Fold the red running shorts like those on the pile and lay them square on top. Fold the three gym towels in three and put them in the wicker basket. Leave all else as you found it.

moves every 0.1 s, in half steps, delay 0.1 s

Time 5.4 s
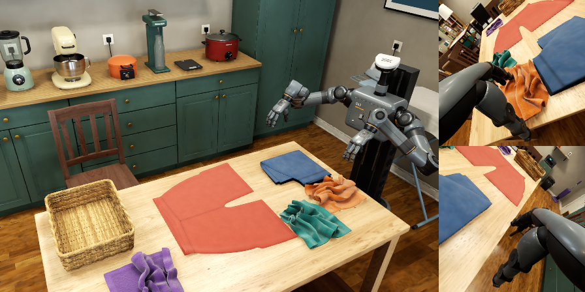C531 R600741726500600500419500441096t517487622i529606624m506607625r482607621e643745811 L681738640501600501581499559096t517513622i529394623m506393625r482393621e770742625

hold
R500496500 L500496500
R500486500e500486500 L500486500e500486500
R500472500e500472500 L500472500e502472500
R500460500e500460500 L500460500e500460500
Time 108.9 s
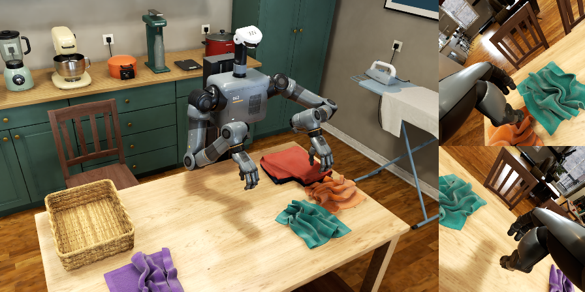C531 R537723558500600500557500418044t517517623i526577625m506577625r485577621e481740621 L618723585500600500450499587044t517483624i526423624m506423624r485423621e651698683

L499496508
R501496508 L501496510
hold
hold
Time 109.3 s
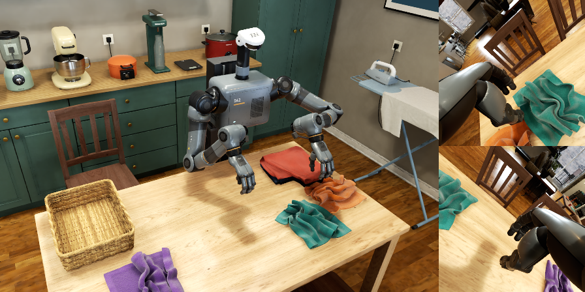C531 R535723554500600500553500416044t517517623i526577625m506577625r485577621e481740618 L616723577500600500454500589044t517483624i526423624m506423624r485423621e653698674

hold
hold
hold
hold
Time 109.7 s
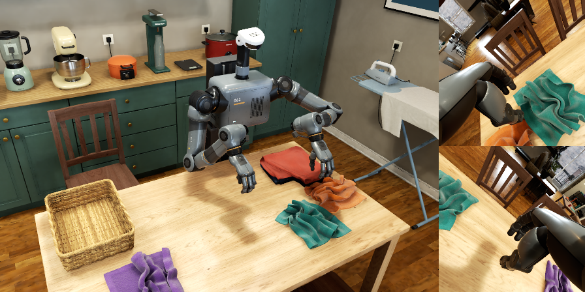C531 R535723554500600500554500416044t517517623i526577625m506577625r485577621e481740618 L616723578500600500454500589044t517483624i526423624m506423624r485423621e653698674

hold
hold
R510500503 L506500497500504500500
R519500510 L512500497500508500500
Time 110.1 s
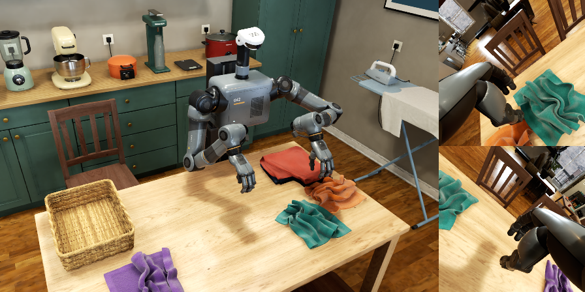C531 R535723554500600500553500415044t517517623i526577625m506577625r485577621e481740618 L616722578500600500454500589044t517483624i526423624m506423624r485423621e653698674

R533502515500498500500 L520502498500514500500
R542504520 L526504496500518500500
R554506523500496500500 L535506491500524500500
R562506526500496500500 L539508490500528500500
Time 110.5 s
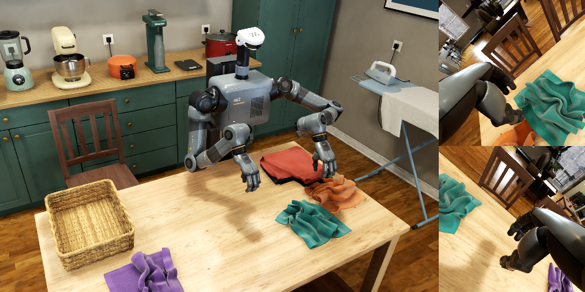C531 R541723557500600500554500416044t517517623i526577625m506577625r485577621e483740617 L620723577500600500462500593044t517483624i526423624m506423624r485423621e654696677

R566510528500496500500 L539510490500528500500
R565514530500496500500e513496489 L539512490500528500500
R563514530500496500500e504494480 L537514489500528500500
R562516528500496500500e506494480 L535516487500530500500
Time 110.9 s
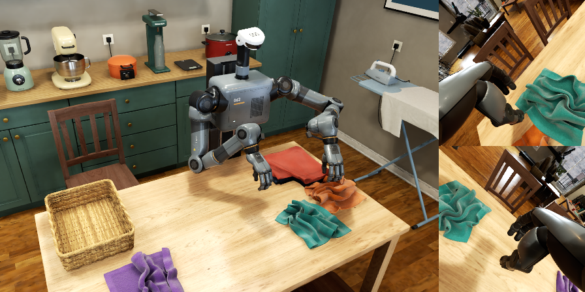C531 R555725563500600500557500418044t517517623i526577625m506577625r485577621e487740616 L628725575500600500483500598044t517483624i526423624m506423624r485423621e656694682

R562520528500496500500 L531520487500530500500
R564522528500496500500 L531520487498528500500
R563522530500496498500e514492481 L529522487498528500500
R561522530500496498500e508490475 L527522486500528500500
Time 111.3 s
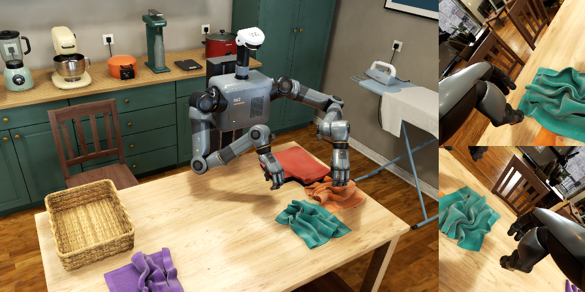C531 R568729569499600500559500419044t517517623i526577625m506577625r485577621e491739613 L635729572500600500504500600044t517483624i526423624m506423624r485423621e657692683

R560524528500496500500e519492486 L524524484500530498500
R560524526500496500500e522490484 L522526482500530498500
R562526528e518488476 L522526482500530500500
R562526528500496498500e522490480 L520526484500528500500
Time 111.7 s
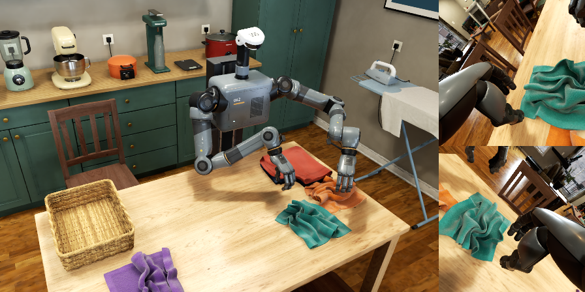C531 R582734575499600500561500421044t517517623i526577625m506577625r485577621e494737608 L641734568500600500526500597044t517483624i526423624m506423624r485423621e656692680

R560526528500496498500e522486476 L516526481500528500500
R560528528500496498500e525482474 L514528481500530500500
R558532525500496500500e525478470 L512530479500528498500
R558534527e525474464 L512534479500528498500
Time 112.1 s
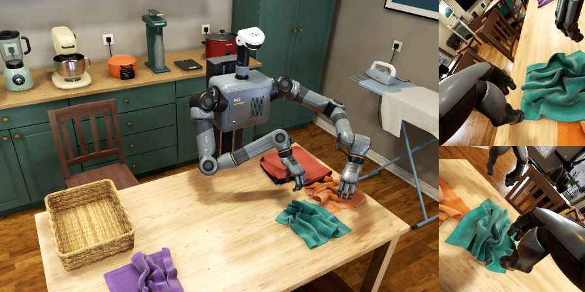C531 R595740581500600500563500423044t517517623i526577625m506577625r485577621e499733603 L645740565499600500546500589044t517483624i526423624m506423624r485423621e655693673

R558536525500496498500e527474468 L510538479500528500500
R558542525500496498500e530476475 L510542479500528500500
R556546527e534478483 L510544481500528498500
R554546525500498498500e536486497 L510548483500528498500
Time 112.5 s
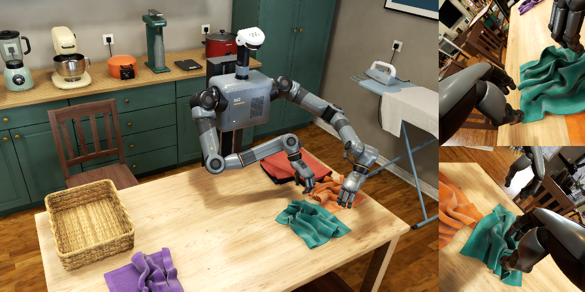C531 R608748587500600500565500424044t517517623i526577625m506577625r485577621e506728596 L647748560500600500564500577044t517483624i526423624m506423624r485423621e651696664

R548542523500496498500 L508544483500524500500
R540536520 L507536487500520500500
R529526515500498500500 L505526490500514500500
R519518510 L503518494500510498500
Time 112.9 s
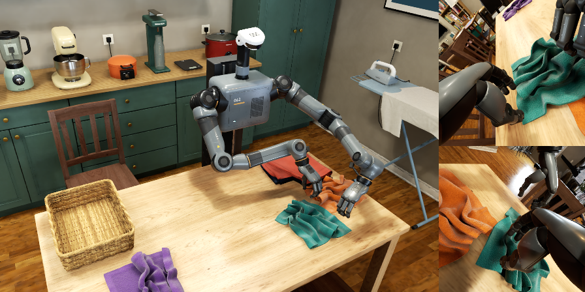C531 R619758592500600500567500425044t517517623i526577625m506577625r485577621e513726597 L649758556499600500577500564044t517483624i526423624m506423624r485423621e645697653

R510510505 L500510496
L500502498500502500500
hold
hold
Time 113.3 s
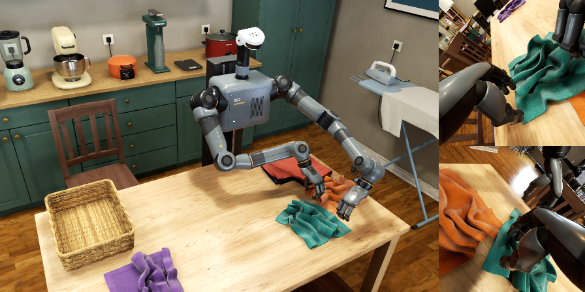C531 R621760593500600500567500426044t517517623i526577625m506577625r485577621e516726599 L649760555500600500580500560044t517483624i526423624m506423624r485423621e643697649

R500504500 L500504500
R500508500 L500510500
R500512502 L500516500
R502516502 L498520498
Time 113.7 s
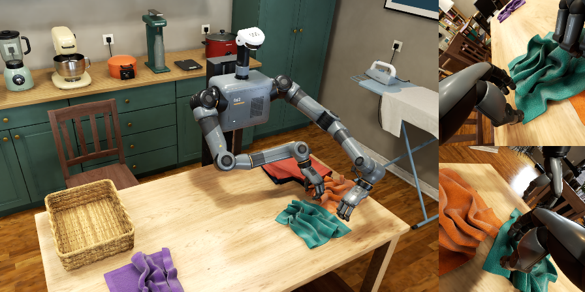C531 R621761593500600500567500426044t517517623i526577625m506577625r485577621e516726599 L649761555500600500580500560044t517483624i526423624m506423624r485423621e642697649

R502522500 L498524496
R502528500 L498528496
R500530500 L498530496
R500528502 L498532496
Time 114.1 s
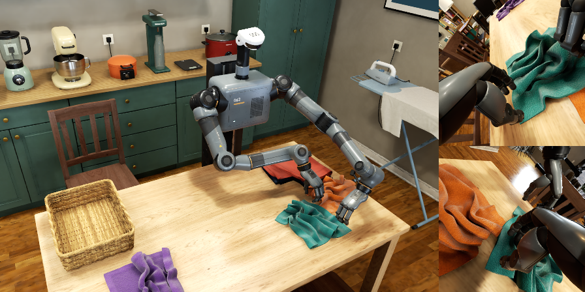C531 R622766593500600500567500426044t517517623i526577625m506577625r485577621e515727600 L649766555500600500580500560044t517483624i526423624m506423624r485423621e640699647

R500528500 L498530496
R502528500 L498530496
R502528500 L498530496
R502528502 L500530496
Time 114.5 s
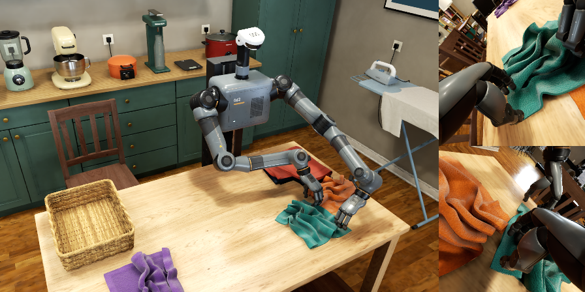C531 R622772593500600500567500426044t517517623i526577625m506577625r485577621e515728601 L649773554500600500580500560044t517483624i526423624m506423624r485423621e636700643

R500524500 L500526496
R500518500 L498522496
R500516500 L500516496
R500512500r500499500 L498512498e462480460
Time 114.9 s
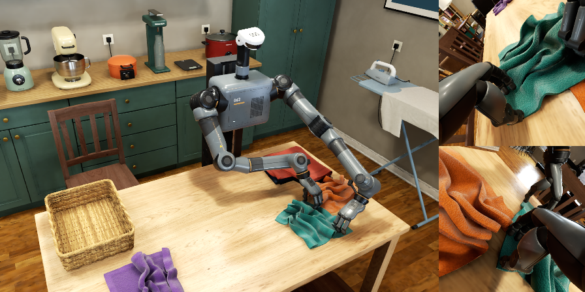C531 R622777593500600500567500426044t517517623i526577625m506577625r485578621e515728602 L649779553499600500580500560044t517483624i526423624m506423624r485423621e630698636

Ri500499500e499498494 L498512502i500500501e474488475
R500508500 L500512502i500499501
hold
Li500497501
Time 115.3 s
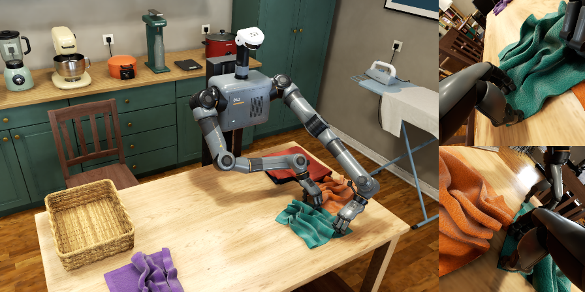C531 R622778593500600499567499426044t517517623i526577625m506577625r485577621e515728602 L648779553499600499580501560043t517483624i526426624m506423624r485423621e625695630

Rt500502500i500497500m500497500r500497500 Lt500497500i500501501m500502501r500503500
Rt500505500i500495500m500495500r500495500 Lt500495500i500504500m500504500r500505500
Rm500495500r500495500 Li500505500m500504500r500505500
Ri500495500m500495500r500495500 Lt500496500i500505500m500505500r500505500
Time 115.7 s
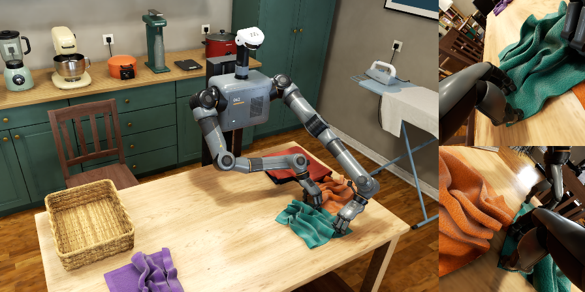C531 R622778594500600499567499426039t516519623i526575625m506574625r485574621e515728602 L648779553499600499580501560038t517480624i526427625m506426624r485427621e625695630

Rt500504500i500495500m500495500r500495500 Lt500496500m500504500r500505500
Rm500495500r500495500 Lt500496500i500499500m500505500r500505500
Rt500504500i500495500m500495500r500495500 Lt500496500i500499500m500505500r500505500
Rt500504500i500495500m500495500r500495500 Lt500496500m500505500r500505500
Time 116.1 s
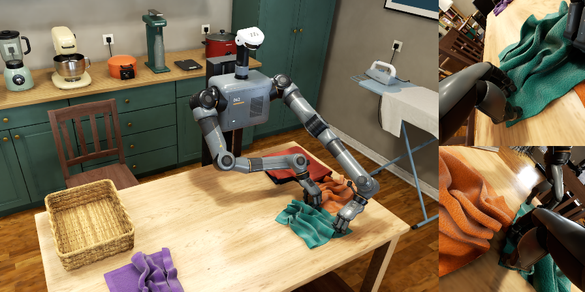C531 R622778594500600500567499426030t516522623i526571625m506568625r486568621e515728602 L648779552499600499580501560030t517476624i526427625m506431624r486433621e625695630

Rt500504500i500495500m500495500r500495500 Lt500496500m500505500r500505500
Rt501505500i500495500m500495500r500495500 Lt500496500m500505500r500505500
Rt501505500i500495500m500494500r500495500 Lt500496500m500505500r500505500
Rt500505500i500495500m500494500r500495500 Lt500496500m500505500r500505500
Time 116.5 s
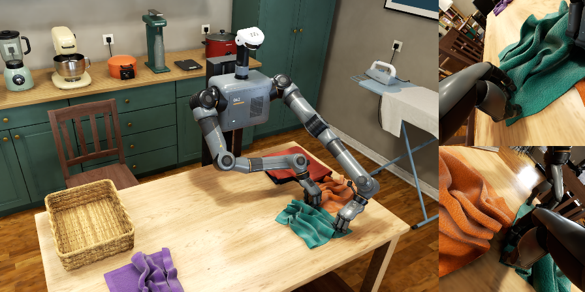C531 R622778594500600500567499426021t517527624i525565625m506563625r486562621e515728602 L648779553499600499580501560023t517471624i526427625m506438624r486439621e625695630

Rt500505500i499495500m500494500r500494500 Lt499495500m500505500r500505500
Rt500505500i499494500m500494500r501494500 Lt499495500m500505500r500505500
Rt500505500i499494500m500494500r501494500 Lt500495500m500505500r500505500
Rt500506500i499494500m500493499r501494500 Lt500495500m500505500r500506500
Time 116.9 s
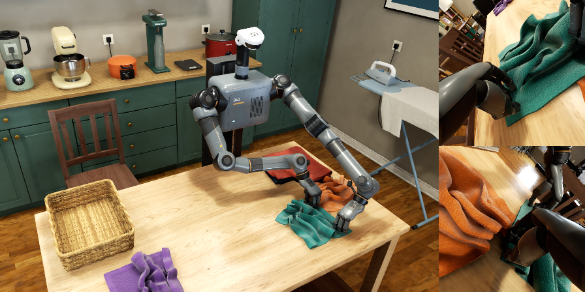C531 R623778594500600500567499426010t517532624i525560625m506556625r487555621e515728602 L648779553499600499580501560014t517466624i526427625m506444625r487445621e625695630

Rt500506500i499493500m500493499r501494500 Lt500495500m500505500r501506500
Rt500508499i499493499m500493499r500495499 Lt500495500m500505500r500505500
Rt501505499m500497499 Lt500495500m500505500
Rt502519494i499489496m500493496 Lt500495500
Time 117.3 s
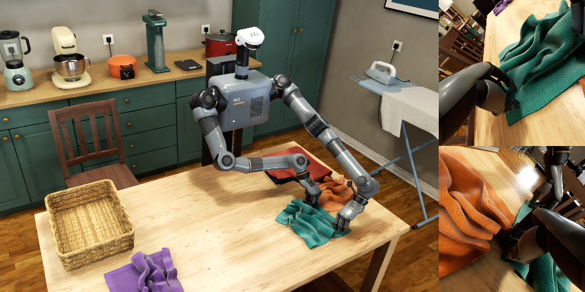C531 R623777594501600500567499426005t516533625i524555626m506552626r487549621e516728602 L648779553499600499580501560006t517461624i526427625m506450625r487452621e625695630

Rt504531488i499483493m500490495r500499500 Lt500494499
Rt505539482i498478490m500487493 Lt501492497i500504499m500504498r499493500
Lt502480492i499511498m500508496
Lt504470485i499518496m500511494
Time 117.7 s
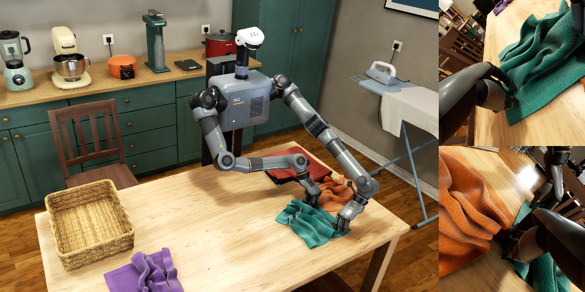C531 R623777594500600500567500426002t516534624i524552625m506553626r487549621e516728602 L648779553499600499580501560001t517456623i526427624m506451626r487449621e625695630

Lt504471484i499518496m500512493r500498500
Rm500486493 Lt502481488
Lt502484490m500506497r500501500
hold
Rt506538482
hold
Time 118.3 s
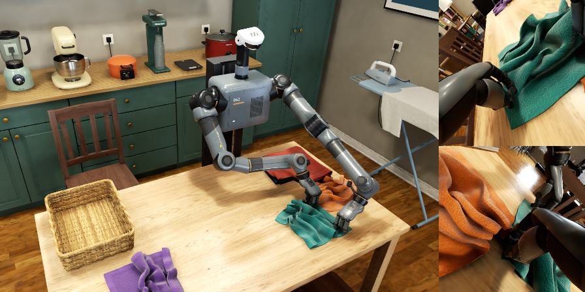C531 R623777594500600500567500426001t516535624i524552625m506553626r487549622e516728602 L648779553499600499580501560000t519442618i525434623m506458622r487446621e624695630

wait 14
L508502499500496500500t502489493i499510497m500501498r500498500e531526535
L508492501500492502500t499508502i500503500m500487502r499491500
L503484506498490504500t498530505i501493501m500472504r498481500
L501478506495488506500t498536506i501490502m500471505r499485500
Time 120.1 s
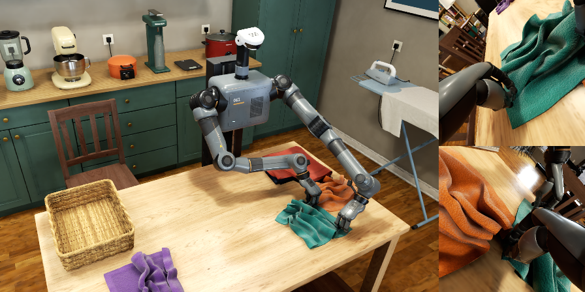C531 R623777594500600500567500426001t516534624i524552625m506553626r487549622e516728602 L648778553498600499577502563000t519445618i525434623m506453622r486441621e630699637

L504484504493488507500m500481502r499491500
L506494505491488509500t499517501i500495500m500490499r499493500
L508502505491490509500
L508502505493494505500
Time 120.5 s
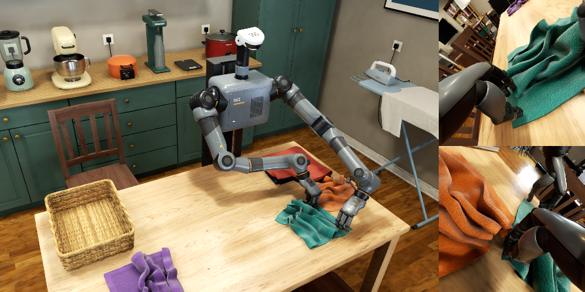C531 R623777594500600500567500426001t516535624i524552625m506553626r487549622e516728602 L649775554494600494572508569035t517478624i526425625m506428625r485427621e637704648

hold
L502502500
hold
hold
